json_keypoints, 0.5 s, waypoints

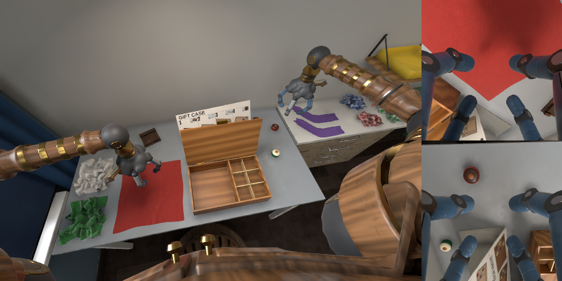R 663 -567 260, -1 0 -100, -68 73 1, 70, tips 0 -45 179, 45 0 179, 0 45 179, -45 0 179. L 466 226 195, -1 0 -100, -3 100 0, 70, tips 0 45 179, 44 0 179, 0 -45 178, -45 0 179. Base. Camera 106 -15 910, 55 -11 -83, -19 -98 0
{"right": {"points": [663.5, -566.9, 379.8, 693.4, -599.4, 259.5, 632.1, -533.8, 260.0], "thumb": [0.0, -44.9, 178.8], "index": [44.5, 0.0, 178.7], "middle": [0.0, 44.5, 178.7], "ring": [-44.5, 0.0, 178.7]}, "left": {"points": [466.5, 225.6, 315.0, 464.3, 270.8, 195.0, 466.9, 180.4, 195.0], "thumb": [0.0, 45.0, 178.9], "index": [44.4, -0.2, 179.2], "middle": [0.4, -45.0, 178.4], "ring": [-44.9, 0.4, 178.7]}, "base": [0.0, 0.0, 0.000]}

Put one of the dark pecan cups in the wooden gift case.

{"right": {"points": [715.6, -582.5, 285.9, 747.5, -614.8, 166.0, 684.3, -550.2, 165.8], "thumb": [0.0, -45.1, 178.9], "index": [45.0, 0.0, 178.8], "middle": [0.0, 45.0, 178.8], "ring": [-45.0, 0.0, 178.8]}, "left": {"points": [607.3, 363.5, 310.4, 586.4, 404.0, 190.6, 628.3, 323.9, 190.2], "thumb": [0.0, 45.2, 178.9], "index": [44.6, -0.3, 179.1], "middle": [0.4, -45.2, 178.4], "ring": [-45.0, 0.5, 178.6]}, "base": [0.0, -0.1, 0.000]}
